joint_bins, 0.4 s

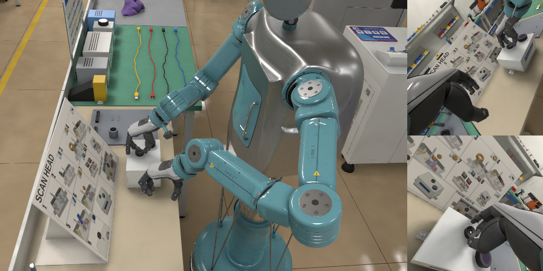R joints 34 6 -55 102 -8 -102 68, 448 -34 905, 0 0 -100, 95 -30 0, 24, tips 11 32 122, 24 86 129, 4 56 124. L joints 66 73 -78 133 50 -54 41, 401 236 994, 0 0 -100, -89 45 0, 49, tips 15 -15 124, 24 -78 125, 6 -79 125. Torso joints 374. Base. Camera 478 918 1775, -19 -74 -64, -98 17 9

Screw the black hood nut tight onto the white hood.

128 122 129 124 121 120 136 0 126 129 127 128 121 126 128 128 129 128 130 128 129 128 129 128 130 128 128 128 128 128 128 128 128 128 128 128 128 128
